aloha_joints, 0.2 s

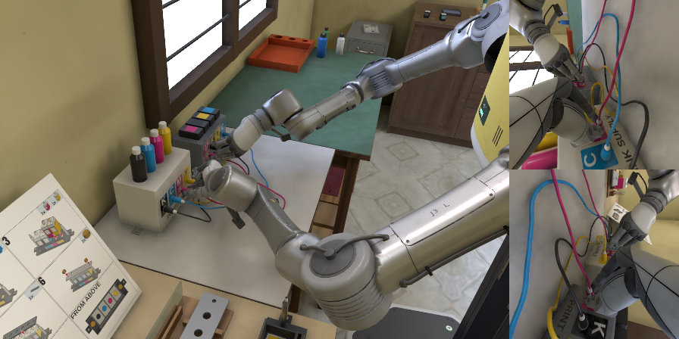R joints 33 43 -55 98 16 -26 -27, 725 -151 60, 81 -9 -58, 11 99 0, 0, tips 17 39 134, 17 62 136, 7 48 68, -11 46 60. L joints 51 36 -74 87 24 -15 -25, 745 17 61, 80 -12 -59, 15 99 0, 0, tips 17 -39 134, 18 -62 136, 7 -49 68, -12 -47 60. Torso joints 754. Base. Camera 451 813 727, 14 -80 -58, -98 -20 4
[0.894, 0.634, -1.293, 1.522, 0.426, -0.264, -0.441, 0.00, 0.017, -0.039, 0.134, 0.018, -0.062, 0.136, 0.007, -0.049, 0.068, -0.012, -0.047, 0.060, 0.580, 0.744, -0.959, 1.708, 0.284, -0.451, -0.464, 0.00, 0.017, 0.039, 0.134, 0.017, 0.062, 0.136, 0.007, 0.048, 0.068, -0.011, 0.046, 0.060, 0.754, 0.000, 0.000, 0.000]

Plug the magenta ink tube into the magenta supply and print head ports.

[0.905, 0.626, -1.303, 1.496, 0.439, -0.250, -0.446, 0.00, 0.023, -0.077, 0.115, 0.025, -0.024, 0.114, 0.007, -0.048, 0.068, -0.012, -0.047, 0.060, 0.593, 0.742, -0.963, 1.683, 0.296, -0.437, -0.470, 0.00, 0.023, 0.077, 0.115, 0.025, 0.024, 0.114, 0.007, 0.049, 0.068, -0.011, 0.045, 0.061, 0.754, 0.000, 0.000, 0.000]
